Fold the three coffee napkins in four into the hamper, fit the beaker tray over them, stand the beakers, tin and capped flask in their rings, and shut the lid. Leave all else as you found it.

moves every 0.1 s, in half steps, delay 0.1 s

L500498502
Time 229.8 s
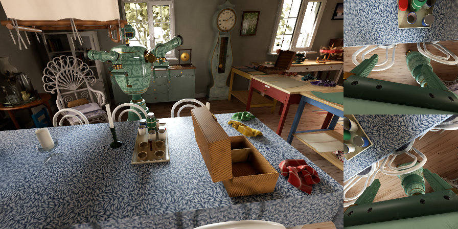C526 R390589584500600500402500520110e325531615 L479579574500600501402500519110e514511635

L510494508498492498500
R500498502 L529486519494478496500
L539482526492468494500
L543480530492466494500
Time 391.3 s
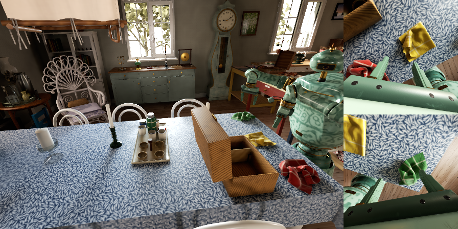C526 R646625550500600500436500577090e677583614 L650627463486599509553500585042e683581393

R487498533500504500500 L492522552498466494500
R487500533 L490520552498466492500
R489500531500502500500 L490522552496468492500
R487498533500504500500 L490522552496468494500
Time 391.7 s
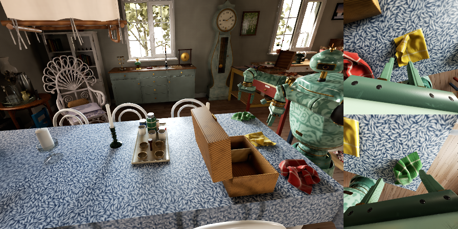C526 R643625556500600500438500578090e680584618 L648632474490599502530501595034e676578406

R487498533 L492522552496466494500
R489500531500504500500 L492520550496466494500
R489500531 L492522550496466492500
R487498533502504502500 L492522552498466492500
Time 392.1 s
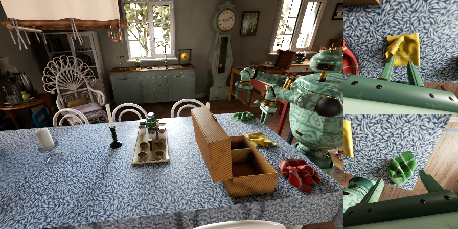C526 R641625563500600500440500580090e682585620 L646637484494600496509504600034e671576417

R487498533 L492522552498466494500e483508565
R489498529500502500500 L492518548496470494500
R493498518500502500500 L495512530498482496500
L498504510500494500500
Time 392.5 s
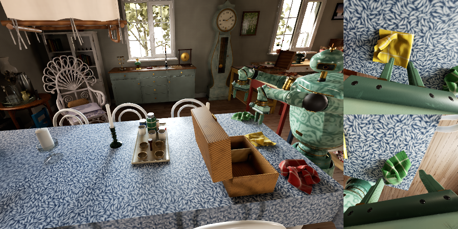C526 R638625569500600500441500581090e685585622 L645641495501600492484508598034e668577431

hold
L502498498
hold
hold
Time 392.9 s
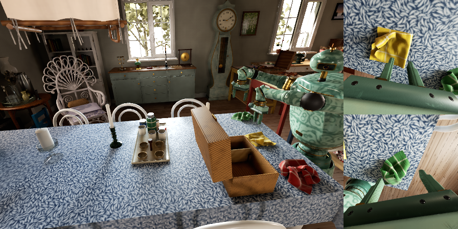C526 R637625570500600500442500581090e685585622 L644642496502600492481508598034e668577433

L502528504500498500500
L502556510500496500500
L503568512500494500500
L503562512
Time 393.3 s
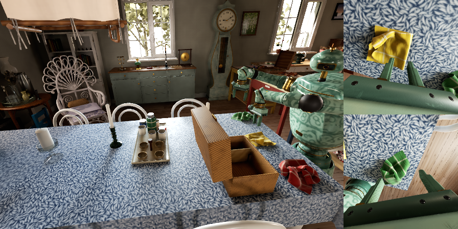C526 R637625570500600500442500581090e685585622 L644650497502600492479508597034e666583435

L504540506502498502500
hold
hold
hold
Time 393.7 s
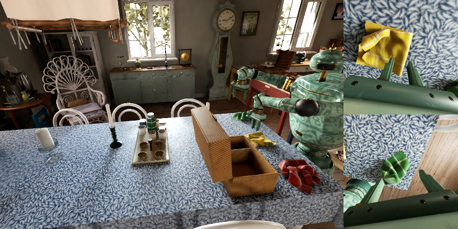C526 R637625570500600500442500581090e685585622 L645657498502600493478507597034e666586435

hold
L500504500
L500508500
L502510502
L502510500
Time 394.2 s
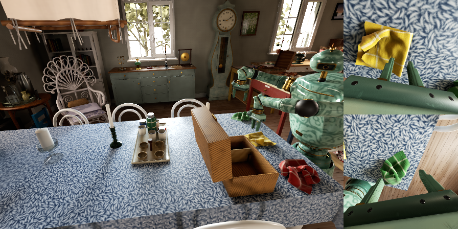C526 R637625570500600500442500581090e685585622 L645658498502600493478507597034e666587435

L502510500
L500510500
L500512500498498500500
L502512500
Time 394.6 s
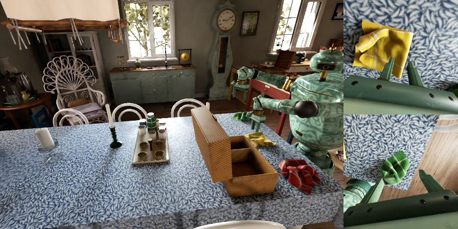C526 R637625570500600500442500581090e685585622 L645660499502600493478507597034e666588435

L502510500500500500500
L502510500
L500510500
L500510500
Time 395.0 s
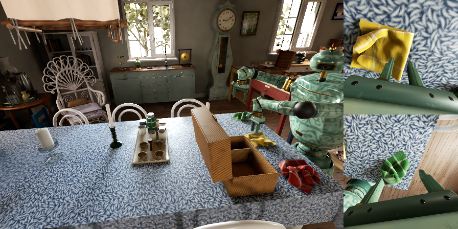C526 R637625570500600500442500581090e685585622 L645663498502600492477508597034e666590436

L500510500
L502510500
L502510500
L502510500
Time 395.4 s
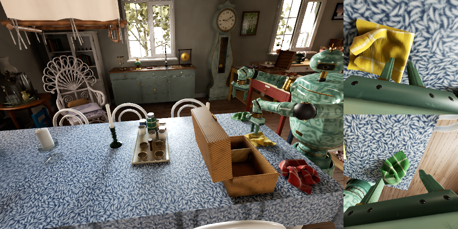C526 R637625570500600500442500581090e685585622 L645665499502600492477508597034e665591436

L500508500
L500508500
L500508500
L502508500
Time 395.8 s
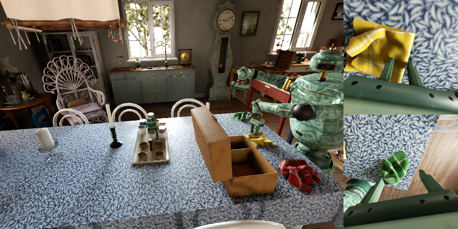C526 R637625570500600500442500581090e685585622 L645668499502600492477508597034e665593436

L502508500
L502508500
L500508500
L500508500
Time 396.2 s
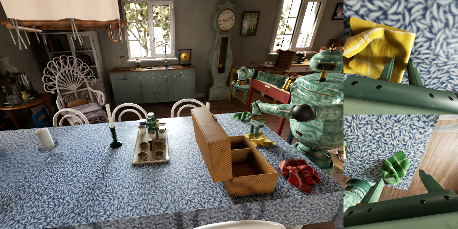C526 R637625570500600500442500581090e685585622 L645670499502600492477508597034e665594436

L502508500
L502498500
hold
hold
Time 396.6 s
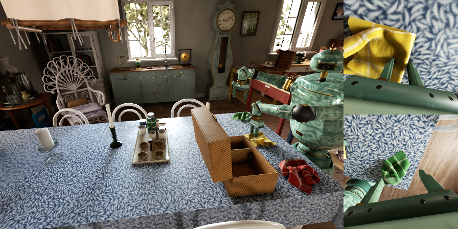C526 R637625570500600500442500581090e685585622 L645670499502600493477507597034e665594436

hold
hold
L500500500
L500500500500500500496
L502502500
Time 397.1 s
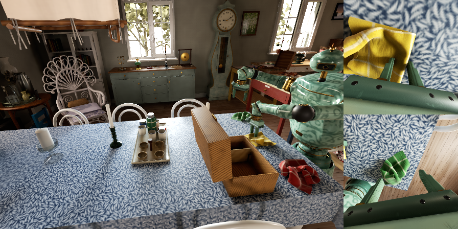C526 R637625570500600500442500581090e685585622 L645670499502600492477508597034e665594436

L502504498500500500496
hold
L500504498
hold
